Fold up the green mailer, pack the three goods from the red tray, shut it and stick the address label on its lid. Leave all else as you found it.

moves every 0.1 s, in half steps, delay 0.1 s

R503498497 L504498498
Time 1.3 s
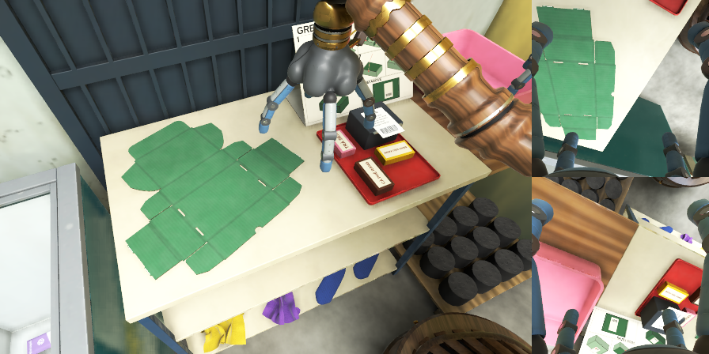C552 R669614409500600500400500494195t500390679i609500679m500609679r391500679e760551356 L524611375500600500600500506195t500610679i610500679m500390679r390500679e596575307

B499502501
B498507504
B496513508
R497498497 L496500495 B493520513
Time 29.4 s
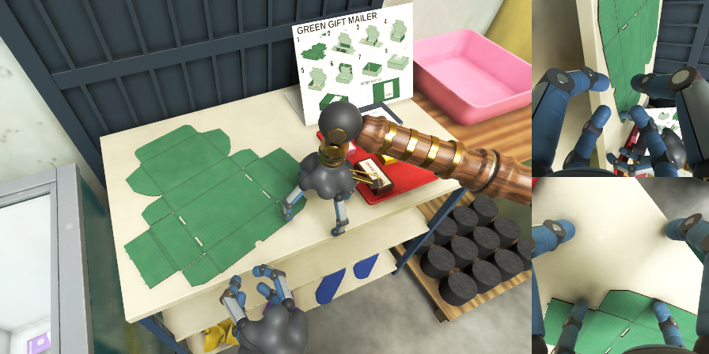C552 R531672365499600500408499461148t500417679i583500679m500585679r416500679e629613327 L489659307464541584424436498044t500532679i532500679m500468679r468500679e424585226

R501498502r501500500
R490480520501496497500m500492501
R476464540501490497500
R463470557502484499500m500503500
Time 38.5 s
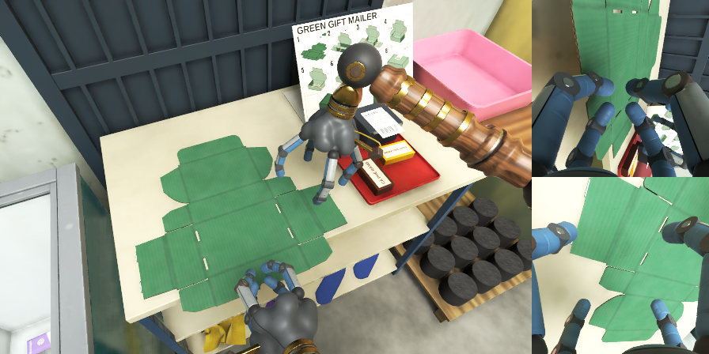C552 R525651375474594480404475507140t500420679i579500679m500580679r421500679e626611329 L495663313466545582423437502025t500522677i523500677m500477677r478500677e428588230

R470484549460570538500e495534469 L519508513497502497500t500502501i502500501m500498501r498500501
R469484547460570538500 L517508514496502500500m500495503
R467484548460570538500 L518508516496502500500r491500505
R467484548460570538500 L517508514497502497500i504500502
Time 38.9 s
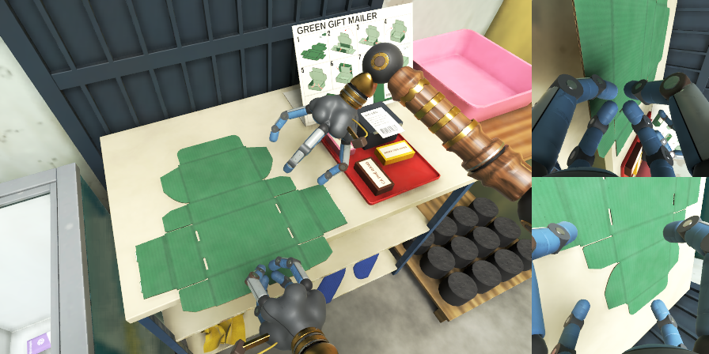C552 R517647386438575477432463563140t500420679i579500679m500580679r421500679e624618323 L499665316467548581422438505023t500522678i521500677m500479677r480500677e431589234

R466484546460570536500 L512512508
R466484545461570536500 L503516501
R465490543462572537500 L498516496500500500500
R466502540464568537500e480550432 L498514496
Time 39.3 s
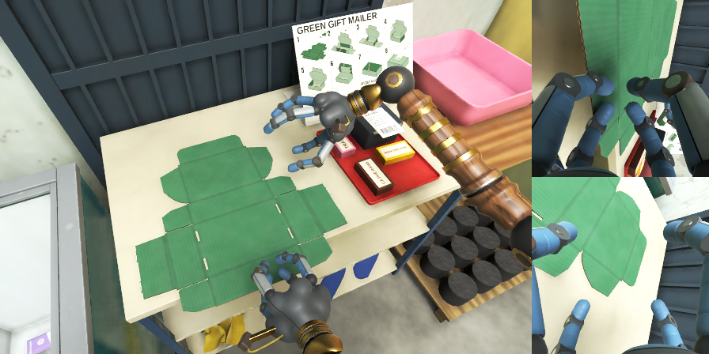C552 R509643398414550497483478596140t500420679i579500679m500580679r420500679e621628311 L502668319468550581421439507029t500525679i525500678m500476678r476500679e433591235

R474540530472550526500e483538444 L499516498
R482568517485532516500e481524460 L499516498m501499501
R472554511495516509500 L499510498i502499501m502498501
R457522511 L499506498i503498502
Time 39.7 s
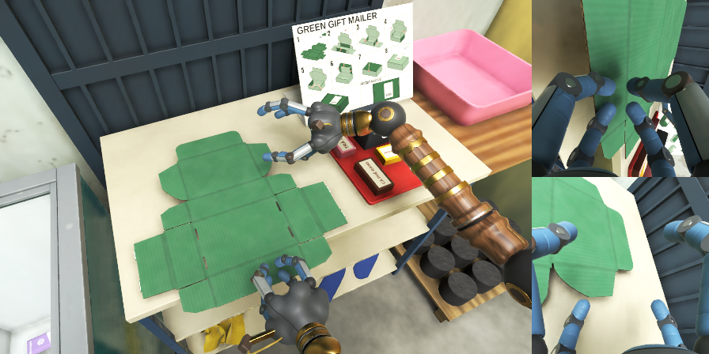C552 R503648405409536520520499598140t500420679i580500679m500580679r420500679e617636300 L502671319468550581421438507028t500525679i523501678m499477678r476500679e434593235

R450506510
R450504510 Lm503497501
R450502510 L501502497i503498502
R453500508 Li504498502
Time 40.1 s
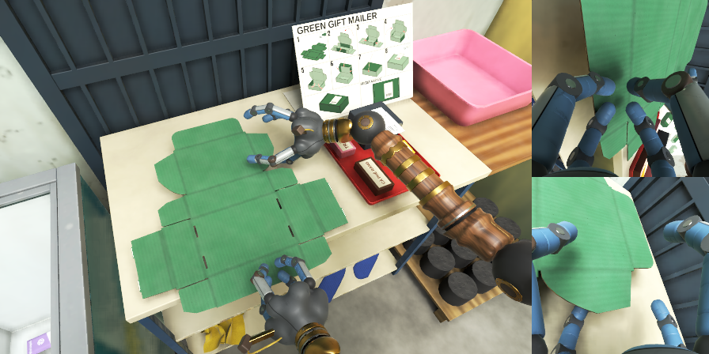C552 R492653409409534523524500597140t500420679i580500679m500580679r420500679e612633304 L502672319468550581421438507029t500525679i523501678m499476678r476500679e434593235

R471500505 Lm502497502
hold
Li504498501
hold
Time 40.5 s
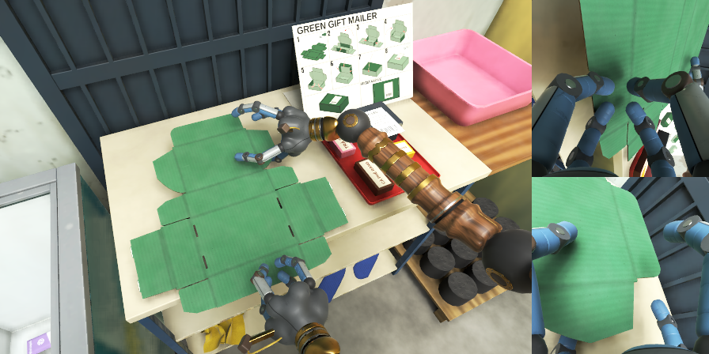C552 R485654410409534523525500597140t500420679i580500679m500580679r420500679e609631307 L502672319468550581421439507030t500525679i524500679m500475679r476500679e434593235

hold
hold
R498498496
Lm501497500
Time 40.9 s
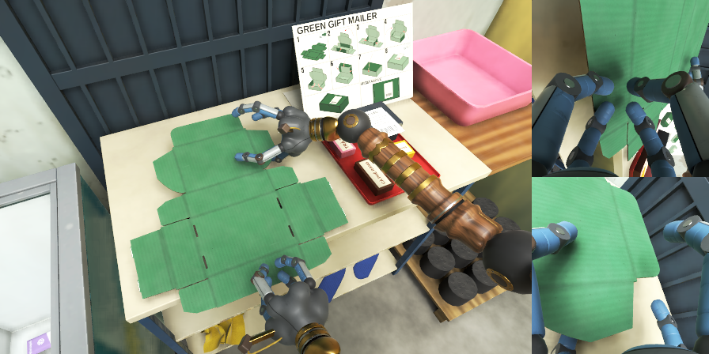C552 R486654410409534523525500597140t500420679i580500679m500580679r420500679e609631307 L502672319468550581421438507030t500525679i525500679m501475679r476500679e434593235

Li503499501
R499498498 Lm500497500
Lm500498501
hold
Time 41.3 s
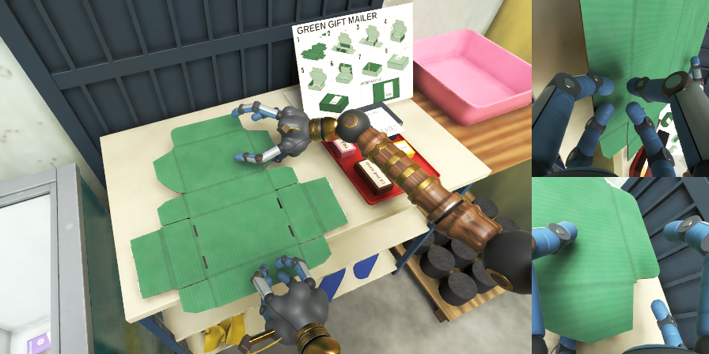C552 R485654410409534523525500597140t500420679i580500679m500580679r420500679e609631307 L502672319468550581421438507030t500525679i525500679m501475678r476500679e434593235

L499486503
L494460511
L487456530
L481476549i500501500m500501500
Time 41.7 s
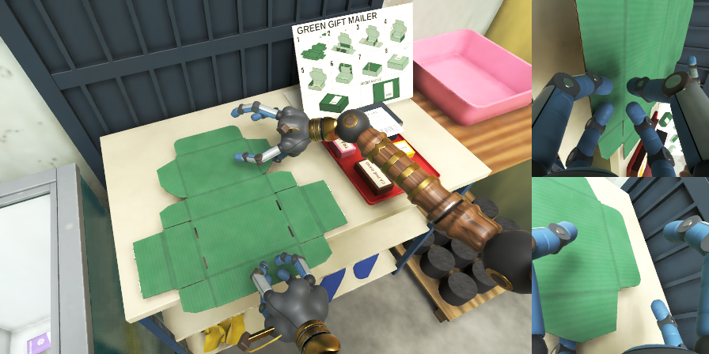C552 R485654410409534523525500597140t500420679i580500679m500580679r420500679e609631307 L501668320468550581421439507031t500525679i526499679m500474679r476500679e433591235

L479494554i498501499
L480500547e500482515
L485498538
L489500529
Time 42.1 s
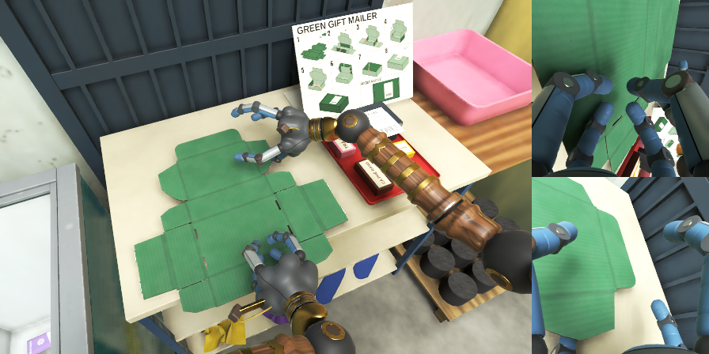C552 R485654410409534523525500597140t500420679i580500679m500580679r420500679e609631307 L497666330468550581421439507031t500525679i526500679m500474679r476500679e432587238

L492504521
L493510514
L495518509
L497522503i499500500
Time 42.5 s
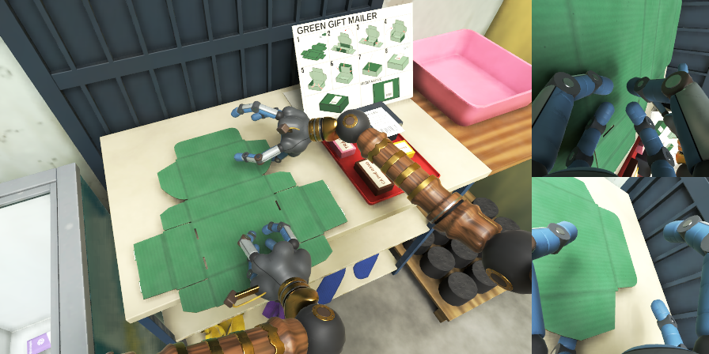C552 R485654410409534523525500597140t500420679i580500679m500580679r420500679e609631307 L494667337468550581421439507030t500525679i526500679m500475679r476500679e433586240

L498520501m501499500
Li503496502
Li505495503m505494502
Li507494503m506492503
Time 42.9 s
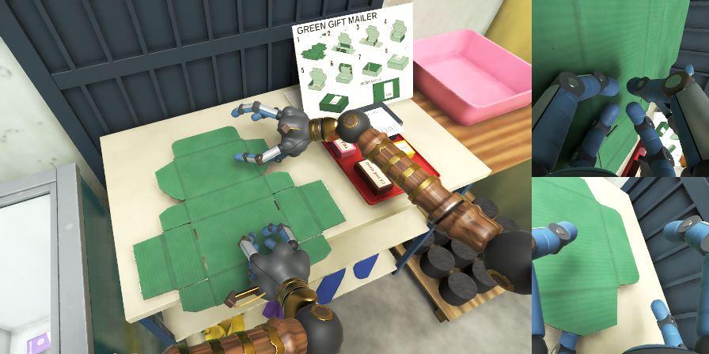C552 R485654410409534523525500597140t500420679i580500679m500580679r420500679e608631307 L494669337468550580421439507025t500525679i520505677m495480677r476500679e434587239

Li508493503m507491503
R501484488510494498500t500507500i495500500m500494500 Li509492503m508490504
R500460471526482495500t500512500i489500500m500488500 Li510491504m508489504
R502446457540474490500t500512500i488500500m500488500 Li510491504m509488505
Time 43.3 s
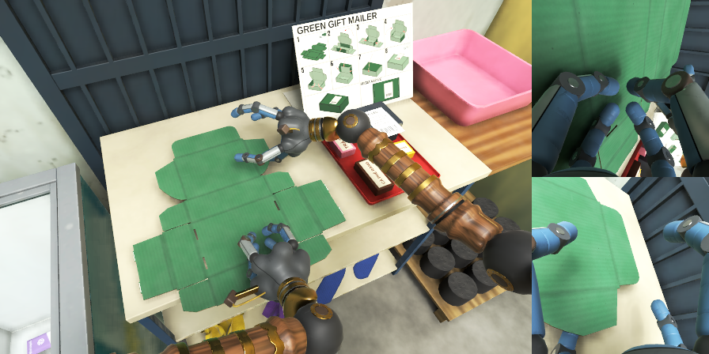C552 R485653409409534523523497597138t500421679i579500679m500579679r420500679e609631307 L494669337468551580421439507025t500525679i520505677m496480676r476500679e434587240

R509448447546470490500t500511500i488500500m500488500 Li511490504m510488505
R512454441549466491500t500511500i488500500m500488500e526506495 Li511489504m511487505
R517460437552464493500t500511500i488500500m500488500e527508492 Li511489504
R523468434555464494500t500512500i488500500m500488500r500501500e525512482 Li512488504m511487504
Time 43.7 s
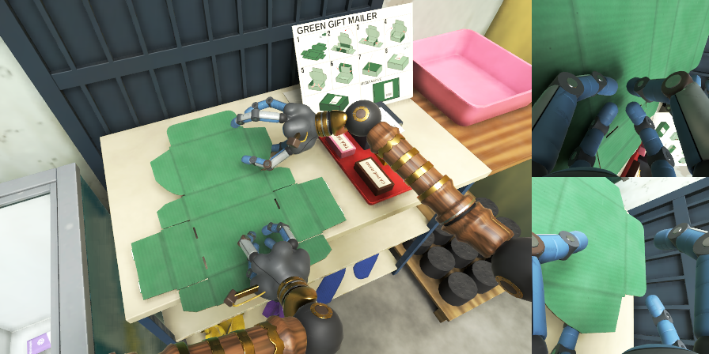C552 R487642398407534514501463593109t500436679i565500679m500565679r419500679e614633305 L494669337468551580421439507026t500525679i522503678m497479678r476500679e433587240

R528474432555464494500t500512500i488500500m500488500e523514478 Li512487504m512486504
R532480432555464494500t500512500i487500500m500488500r501500500e522514476 Li513487504
R535486433554464497500t500501499i496500499m500497499r507500500e520516473 Li513486505m513485505
R536492435552464498500t500508496i485500494m500485494r524500499e520514473 Li514486505m513485505
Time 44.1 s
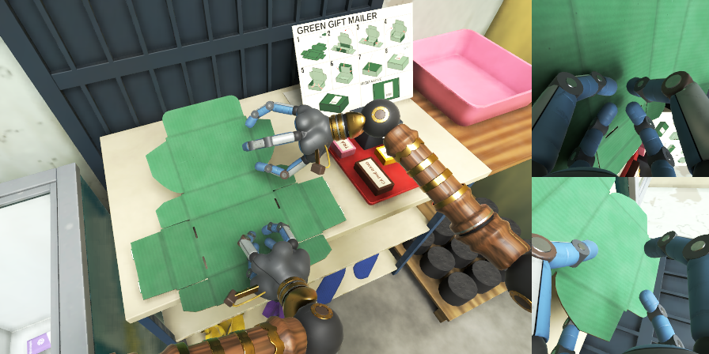C552 R492637385406534505480432570083t500449679i553500679m500552679r417500679e619637298 L494669337468550580421439507027t500525679i522503677m497478677r476500679e433587240

R537498437552466498500t500518492i471500487m500471487r543500495e519514474
R538502438549466497500t500528488i461500480m500461481r554500489 Li514486505m513484505
R536508439546466499500t500520490i472500485m500472486 Li514486505m513484505
R535514442544468500500t500520493i478500490m500478491r532500488 Li514485505m514484505
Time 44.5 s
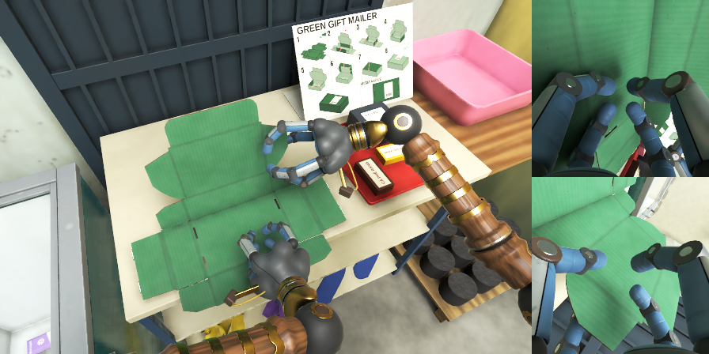C552 R502636369407536495464410525036t500469671i524500668m500524668r448500676e623641290 L494668337468550580421439507028t500525679i523502678m499477678r476500679e433587240

R536518444544472500500t500479512i531500517m500529515r493500508 Li514486504
R535522446544476500500t500475513m500539518r488500509 Li514486504
R532526450542478500500m500548517r486500509 Li514486504
R528532452540480501500m500521506r492500504 Lm513485504
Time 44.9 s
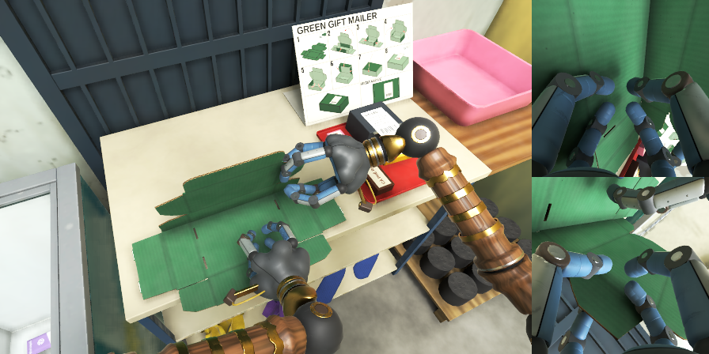C552 R509639358408538489463408489029t500472673i521499670m500521669r461500676e624645279 L494668338468550580421439507029t500525679i524501679m500476679r476500679e433586240

R526536452540480501500m500502501
R526540457540480501500m500492498r502501500 Li513486503
R524544462540480501500m500493499r505501499
R523548465538482500500m500496499r507501498
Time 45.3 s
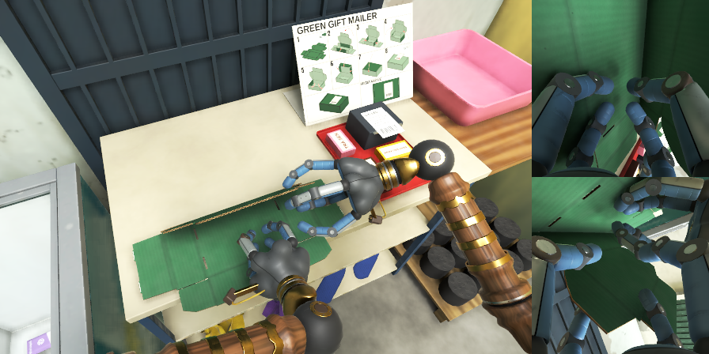C552 R516647347409541489470418451074t500455679i544500679m500549680r447499683e620650264 L494668338468550580421439507030t500525679i525500680m500475679r476500679e433586240

R521550468535482499500r508501497 Li512486503
R513538476526486499500r508501497
R506518489r507501497 Lm512487503
Rr510501496
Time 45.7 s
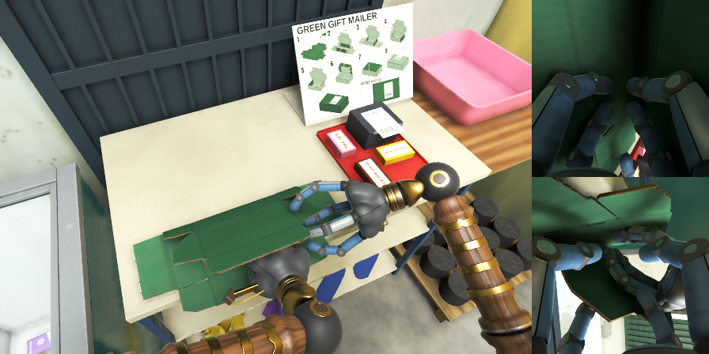C552 R520657340410543489478434428071t500455679i544500679m500545679r449500681e614651252 L494668338468550580421439507031t500525679i525500680m500475680r476500679e433586240

Rr513501496 Li512486502
Rr515501495
Rr516501495
Rr517501495 Li512486503
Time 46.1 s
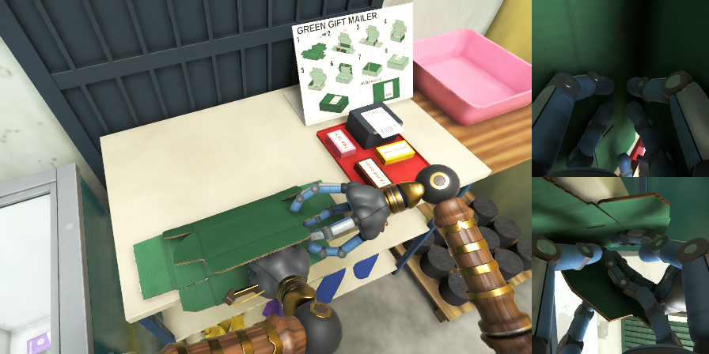C552 R521658340410543489478435427070t500455679i544500679m500545679r447500680e614651251 L494668338468550580421439507030t500525679i525500679m500475679r476500679e433586240

Rr518501495
Rr519501494 Lm513487503
Rr520501494
Rr521501494
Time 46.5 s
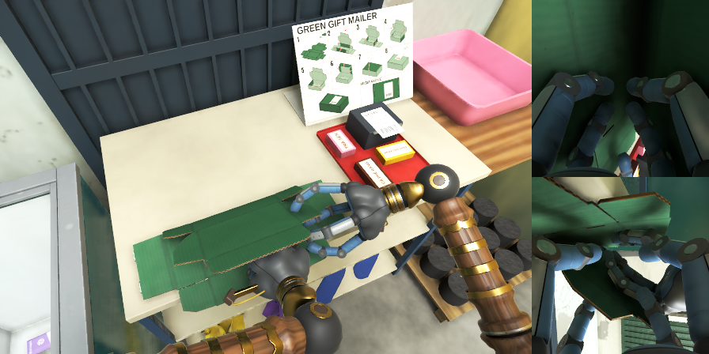C552 R520658340411543489478435427070t500455679i544500679m500545679r449500680e614651251 L494668338468550581421439507030t500525679i525500679m500475679r476500679e433586240

Rr522501493
Rr523501493 Lm513488503
Rr523501493
Rr524501492
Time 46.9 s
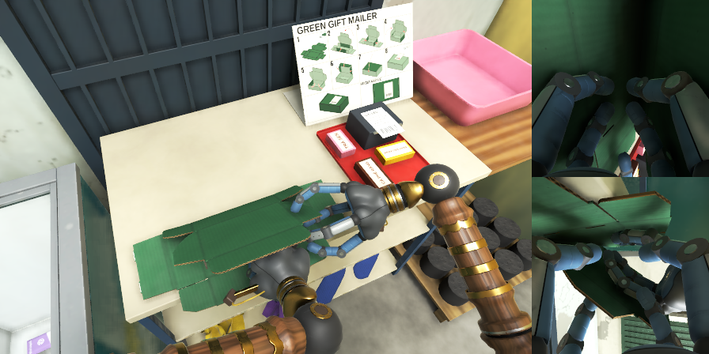C552 R520658340411543489478435427070t500455679i544500679m500545679r450500680e614651251 L494668338468550581421439507030t500525679i525500679m500475679r476500679e433587240

Rr524501492
Rr524501492
Rr525501492
hold
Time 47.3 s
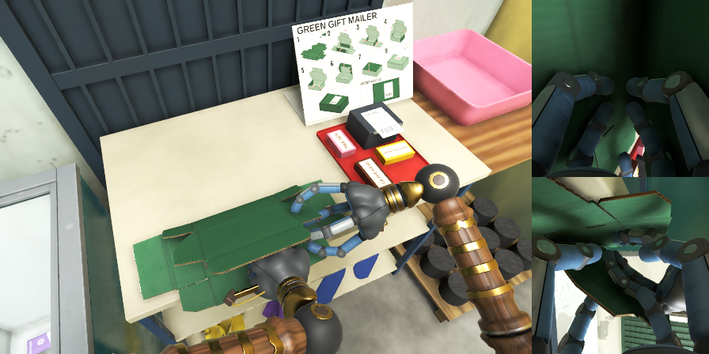C552 R520658340411543489478435427070t500455679i544500679m500545679r452500680e614651252 L494668338468549581421439506029t500524679i525500679m500475679r476500679e433587240

Rr526501491 Lt500501500
hold
Li512485504
Rr526501490
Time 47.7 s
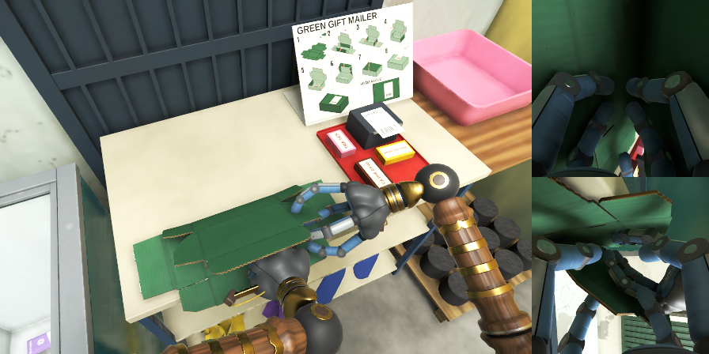C552 R520658340410543489478435427070t500455679i544500679m500545679r453500680e614651252 L494668338468549581421439506029t500524679i524501679m500475679r476500679e433587239

hold
R503504497r526500490 Lt500502501
Rr527500489
Li512484502
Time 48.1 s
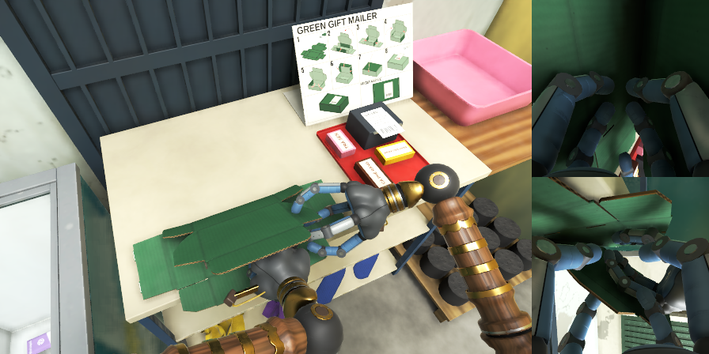C552 R520658340410543489478435427070t500455679i544500679m500545679r454500679e614651252 L494668337468549581421439506029t500524678i525501680m500475679r476500679e433587240

hold
Lt500502500
R500498500495500498500
R489472518479508497500
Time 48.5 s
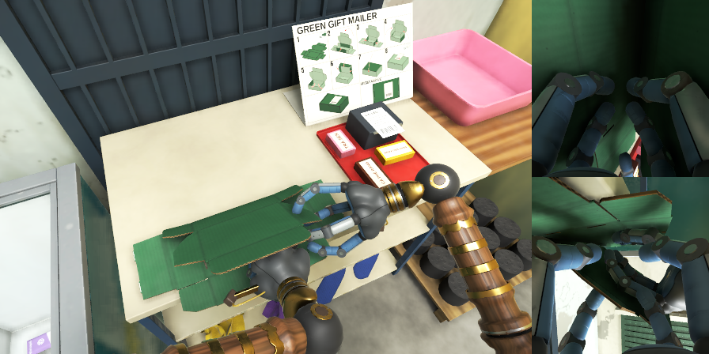C552 R520658340410543489478435427070t500455679i544500679m500545679r456500679e614651251 L494668337468549581421439506029t500525679i524501679m500475679r476500679e433587240

R475444540459518497500r522500491
R463432559446524497500r513500495
R456434571437528496500m498502501r505500499e546470624 Lt500499500
R448442583428532498500m497502501r500500501e534460625 Li511484502
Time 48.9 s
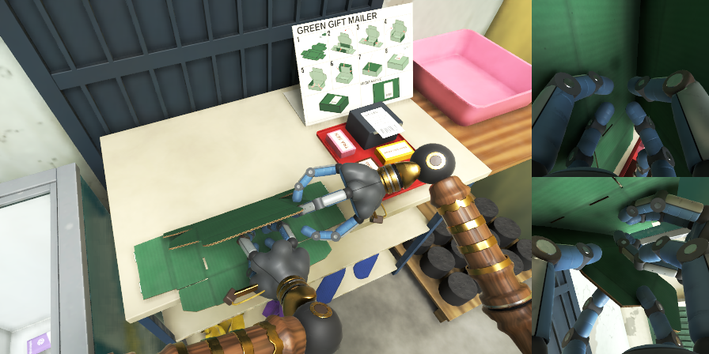C552 R516648349410542488469419450068t500455679i544500679m502543678r473500672e621649267 L494668338468550581421439507032t500526679i525500679m500475679r476500679e433586240

R444456594424536498500r495500502e514454621
R441472596424542498500m496501500r492499503e496458597 Lt500499500i510485502
R445486590428546501500r491499503
R462494560450534501500r491499504 Li510485502
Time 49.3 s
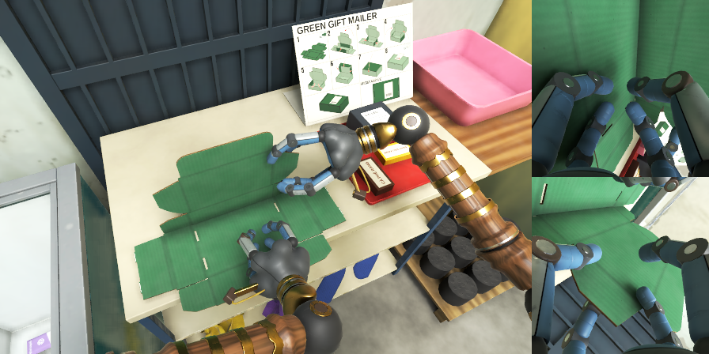C552 R504638369408538489461408509070t500455679i544500679m500545679r469501674e625640293 L494668338468551580421439508030t500525679i526500679m501475679r476500679e433586240

R484496523480516500500r491499503 Li509485502m512489503
Rm501500500r492500502
Rr495500501
Rr497500501 Lm511489503
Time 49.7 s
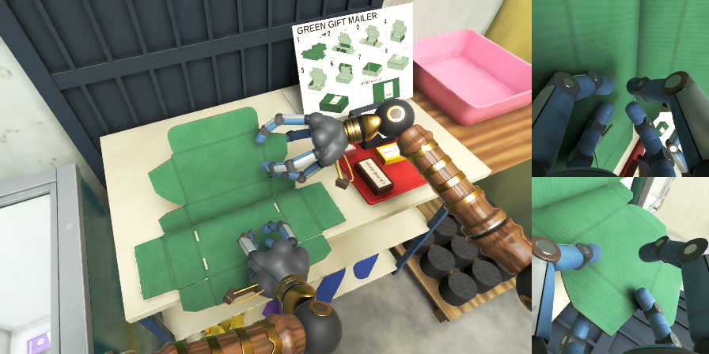C552 R500637377407536495465413535070t500455679i544500679m498545679r458500678e623637297 L494668338469551580421439508030t500525679i525500679m501475679r476500679e433586240

hold
R498500501
R499500503 Li509485502
hold
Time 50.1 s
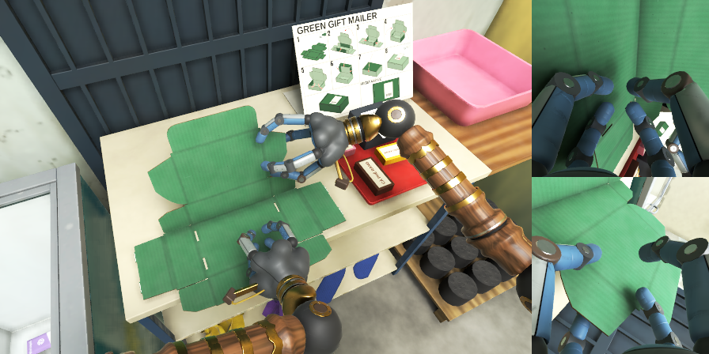C552 R499637377407536495465413535070t500455679i544500679m499545679r455500679e623637297 L494668338469551580421439507030t500525679i525500679m500475679r476500679e433586240

hold
R528500518t500501500i499500500m501499500r501500500 Lt500499500i506489502m508493503r501500500
R556500536t500506500i494500500m501493500r507500500 Lt500495500i497497501m502503501r505500500
R569500543t500512500i488500500m500488500r512500500 Li496499500m501505500
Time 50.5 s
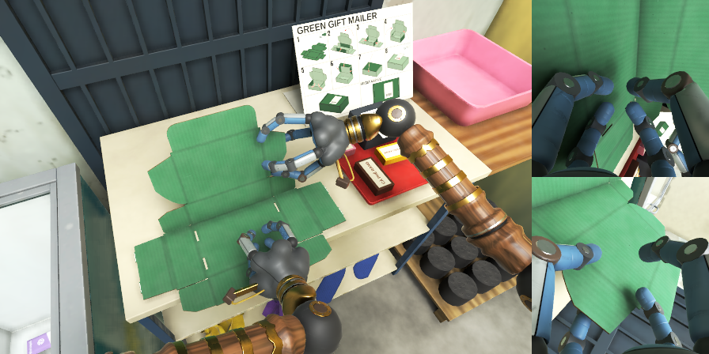C552 R502637379407536496465413535070t500455679i544500679m500545679r455500679e623637297 L494668338469551580421439508030t500525679i525500679m500475679r476500679e433586240

R565500536504496498500t500512500i488500500m500488500r512500500 L501514497t500495500i495499500m501506500r505500500
R554500502523476492500t500512500i488500500m500488500r513500500 L508488488503496501500t500499500i500497500m503501500r501500500
R540502462543454484500t500512500i488500500m500488500r513500500e527474538 L515464471503494501500t500492496i490497495m503510495r512500494
R533502443552444480500t500512500i488500500m500487500r513500500e527470540 L523466450t500484491i478499487m501523486r523500486
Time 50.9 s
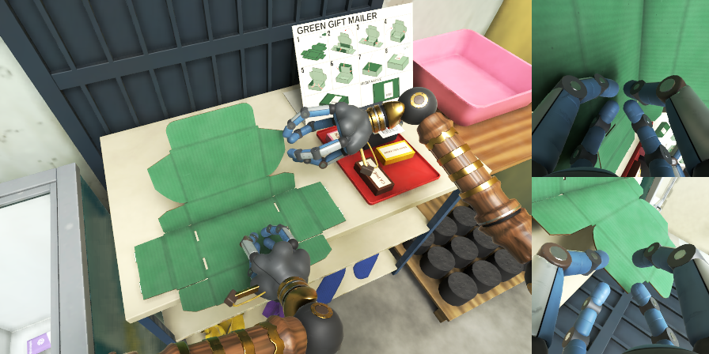C552 R516638385408538491461412525045t500468679i532500679m500533679r468500679e628635301 L495668337468551580421439507018t500519679i519501678m499482679r481500679e433587240

R533502438555442477500r506500499e523468540 L528484432t500479487i471500481m500530480r530500480
R529504438555442477500t500508496i487500494m500487494r513500493 L531494424t500505502i506500503m500495503r495500503
R520506442553442476500t500502500i497500500m500497500r503500500 L530498427t500504503i505499503m500496503r496499503e507520492
R491512447548446467500t500505498i493500496m500492496r507500497 L523512430503498503500t500505504i507500505m501492505r493500505e509524491
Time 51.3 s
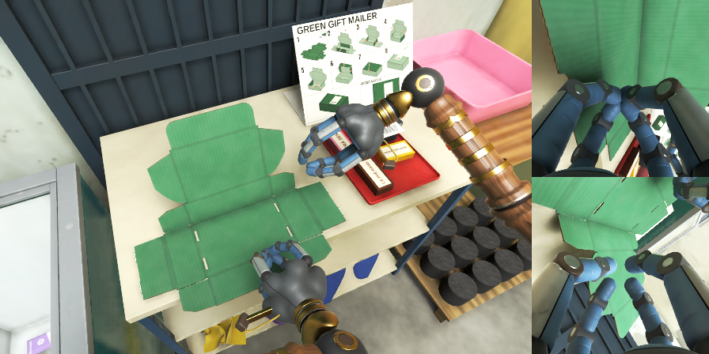C552 R523639374421556477449418477022t500480679i522500679m500522679r478500679e634630307 L500664326467550580421439505001t500511675i510501674m500491674r490501674e433589237

R458518453545454455500t500514492i481500488m500480488r519500489 L514526434506498504500t500500501i500499500m500501500r500499500e509530487
R428522459542464448500t500499501i501500501m500501501r499500501 L496546449511500504500t500491495i487500493m500513492r513500493
R411526464539470447500t500502499i495500498m500495498r505500498 L479564464513500505500t500501500i501500501m499499501r498500501
R407532470536472450500t500497502i503500502m500503502r497500502 L471570471516500506500t500503502
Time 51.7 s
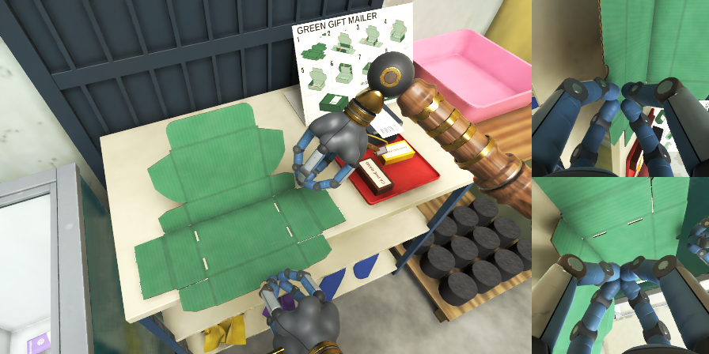C552 R517644362455587479447455429003t500488675i511500673m500511674r489500674e629620321 L504669310465546582422437502007t500514677i513500676m500488676r488500676e435595234

R413538479531474457500t500497502i504500503m500505503r496500503 L471568476517500508500
R426542488522476468500t500502499i497500499m500496498r504500498 L470560487517500508500t500501501m500497501e513548461
R438542496517480475500t500510494i486500491m500485491r515500491 L471552498519500507500e509572410
R453550498511484482500t500498502i503500502m500503502r497500502 L469542510519500509500e513576395
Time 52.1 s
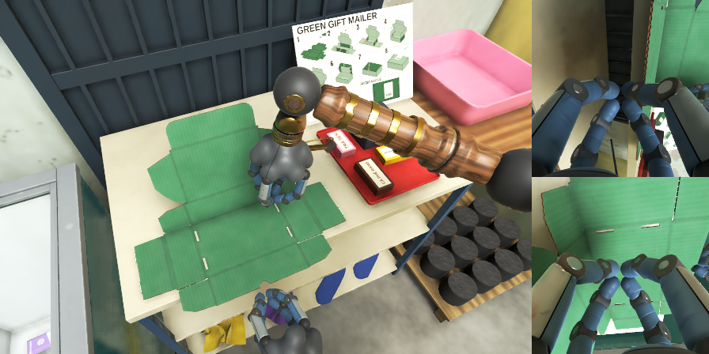C552 R501652359486599493453487413011t500484677i515500677m500515677r485500677e605605334 L498682306464535586425434495013t500517679i516500678m500484679r484500678e437604228

R468570497508488490500t500495503 L465528529517500508500e515544447
R484578499505494496500t500495503r493501504 L468518539511500506500e511512495
R496558500 L484508527e503500505
R502538499501500502500 L497500508
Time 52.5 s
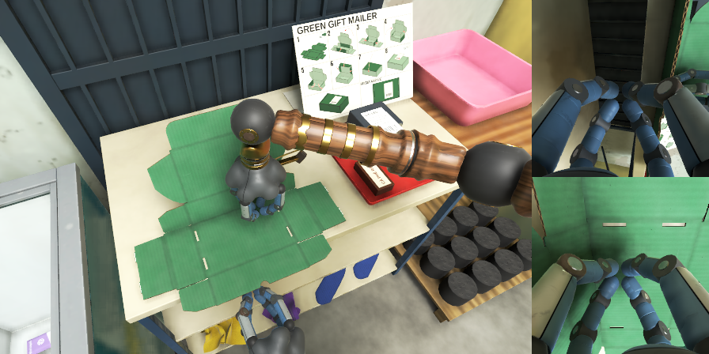C552 R491668359501600499462500407014t500483678i517499678m500516678r484500678e592602333 L489690312461520590430431485014t500517679i517500679m500483679r483500679e440615215

R505528497
R505528496
hold
Rt500499501i501501501r499500501
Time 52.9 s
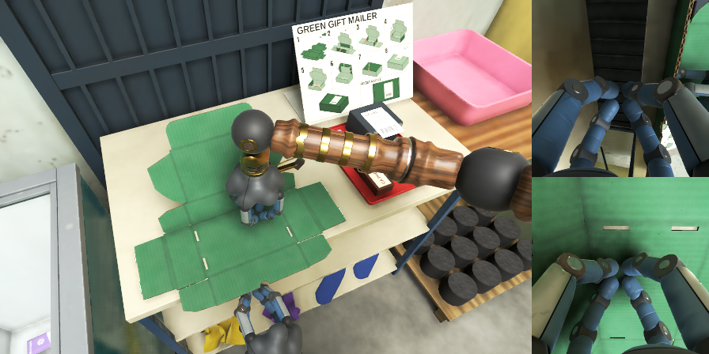C552 R491672359500600500463500407014t500483678i517499678m500517678r483500678e592603332 L489690313461519590430430485014t500517679i517500679m500483679r483500679e440614215

hold
Rm500502501
Rr498500501
hold
Rt500498502i501501502m500502502 L501500502
Rr498499502 L499500503
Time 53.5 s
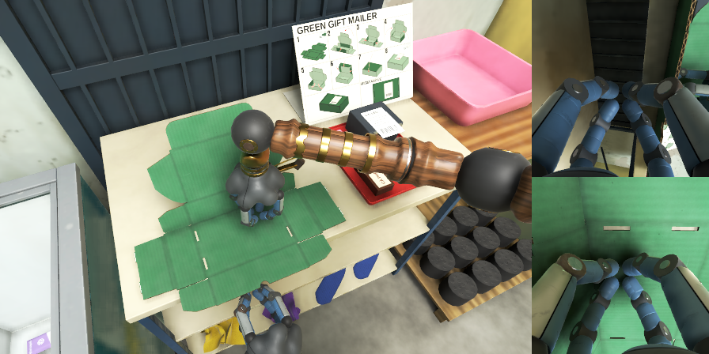C552 R491672359500600500463500407014t500483678i517500678m500517678r483501678e592603332 L489690313461520590430430485014t500517679i517500679m500483679r483500679e440614215

hold
Rt500497502
Ri502501502
Rt500496502r497499502 L502498499
L503478497497500497500
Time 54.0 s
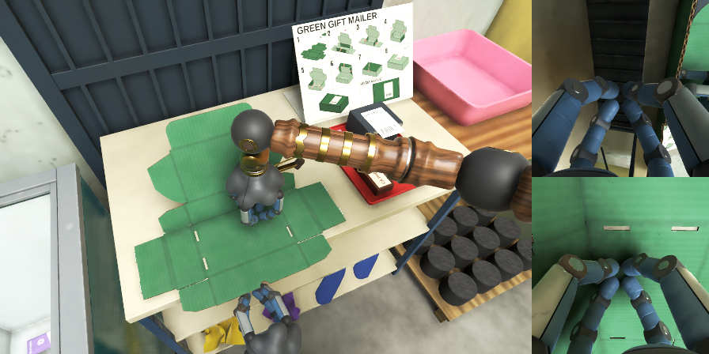C552 R491671359500600500463500407014t500484679i517500679m500517679r483501679e591603332 L489690313461520590430430485014t500517679i517500679m500483679r483500679e440614215

L503452492491500495500
L503442492487500495500
Ri503501502r496498502 L503446497487500495500
Rt500495502 L499448503489500494500
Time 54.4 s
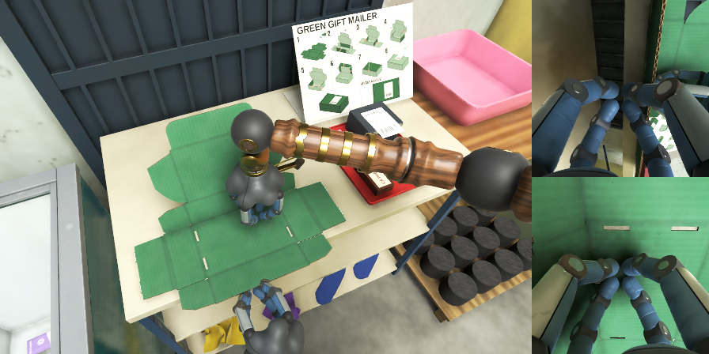C552 R491671359500600500463500407014t500483679i517500679m500517679r483500679e591603332 L489681312462528588427432490012t500516678i517500679m500483679r483499679e435609214

Rm500503502 L496448511489500494500t500502501
L494452516487500495500
Rt500495502 L493456519487500495500r498504501
Ri504501502 L492462521489500494500t500502501
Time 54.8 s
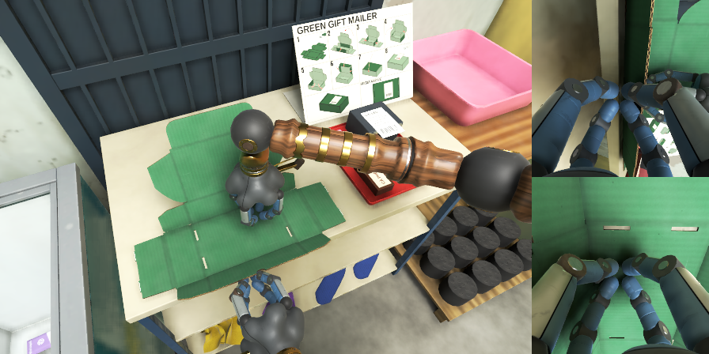C552 R491671359500600500463500407014t500483679i517500679m500517679r483500679e591603332 L489672313464538585424435497013t500516678i517500679m500483679r485497678e429602214

Rm500504502r496499502 L489466525489500494500t500503501r497505501
Rt500495502 L488470527487500495500r497504501
Ri504502502r495499502 L488472532487500495500r496504502
Rm500505502 L487478535489500494500t500505502
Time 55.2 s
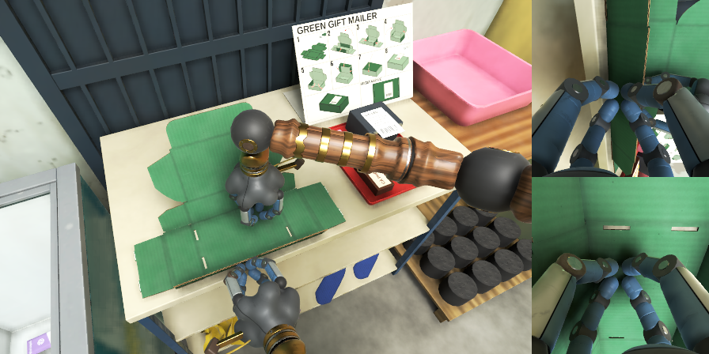C552 R491672359500600500463500407014t500482678i517499678m500516678r483500679e591603332 L487665318466548581422438503012t500515678i517500679m500483679r485500678e425595216

Ri505502502 L486484535489500494500
L486490535489500494500r496502502
Rt500495503m500505503 L485494538487500495500t500504502r496501502
Ri505502503 L485502538487500495500t500504502
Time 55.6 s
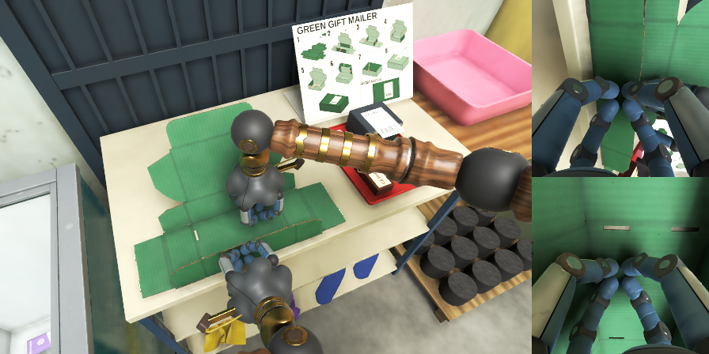C552 R491672359500600501463500407015t500483678i517500678m500517678r483500678e591603332 L484663325468557576419442509014t500517678i517500679m500483679r484502678e423589219

Rm500506503 L484506536487500495500t500504502r496500502
Rr495499503 L486508531489500496500t500503502e498474525
L488510527489500496500r497499502e499478522
Rt500494503 L492508517492500497500
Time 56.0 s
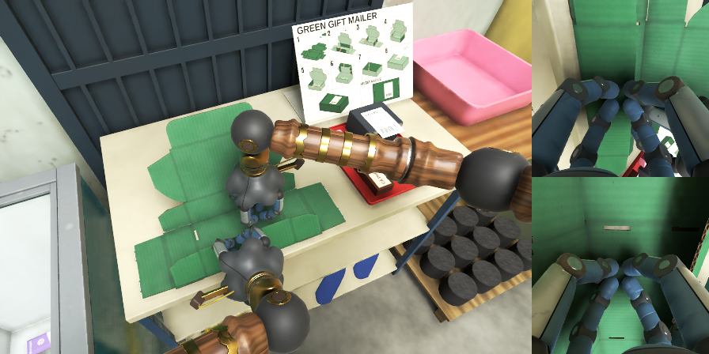C552 R491672359500600501463501407015t500483678i517500678m500517678r483500678e592603332 L481664331470565570417446514016t500519680i517500678m500484678r482502679e423584224

R505528496i506502503 Lt500498500r501499500
Rm501506503r494500503 Lt500497499i501500501m500499501r501499500
Rm501506503 Lt500497498r501498499
Rt500494504m501507504
Ri506502504 Lm499498501r501498499
Rt500493504 Lr501500499
